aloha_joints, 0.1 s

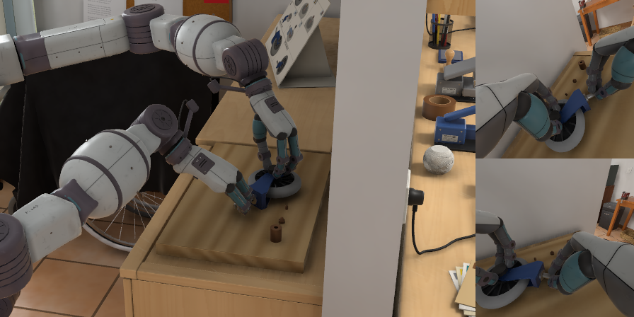R joints 115 46 -74 113 -140 85 -59, 843 -124 61, 40 41 -82, 71 -71 0, 3, tips 21 45 153, 30 67 154, 6 71 154. L joints 135 27 -91 79 89 -58 14, 907 -16 91, 0 0 -100, -76 65 0, 18, tips 20 -38 152, 32 -78 155, 5 -76 154. Torso joints 283. Camera 984 -1634 916, -9 89 -45, 100 10 0
[2.352, 0.478, -1.593, 1.385, 1.545, -1.015, 0.242, 0.16, 0.020, -0.038, 0.152, 0.032, -0.078, 0.155, 0.005, -0.076, 0.154, 2.014, 0.795, -1.296, 1.981, -2.452, 1.487, -1.027, 0.03, 0.021, 0.045, 0.153, 0.030, 0.067, 0.154, 0.006, 0.071, 0.154, 0.283]

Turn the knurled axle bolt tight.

[2.283, 0.452, -1.483, 1.266, 1.743, -1.081, -0.223, 0.03, 0.025, -0.073, 0.139, 0.029, -0.053, 0.145, 0.006, -0.067, 0.150, 2.014, 0.794, -1.297, 1.979, -2.452, 1.488, -1.028, 0.00, 0.022, 0.056, 0.150, 0.030, 0.063, 0.153, 0.006, 0.065, 0.151, 0.283]
